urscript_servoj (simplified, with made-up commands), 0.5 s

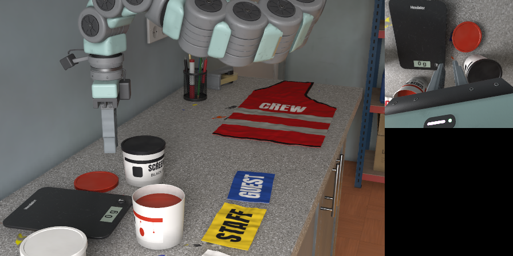R joints 8 5 -31 29 -71 -38 -32, 532 30 126, 0 0 -100, 0 -100 0, 21. Torso joints 522. Base. Camera 399 1073 539, -3 -94 -34, -100 4 0
servoj([0.1415, 0.0885, -0.5445, 0.4997, -1.2351, -0.6680, -0.5632])
rq_move(207)
set_torso([0.522])
set_base([0.000, 0.000, 0.0000])

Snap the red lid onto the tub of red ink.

servoj([0.2006, 0.0910, -0.5339, 0.4844, -1.1952, -0.6685, -0.5939])
rq_move(162)
set_base([0.000, 0.000, -0.0001])
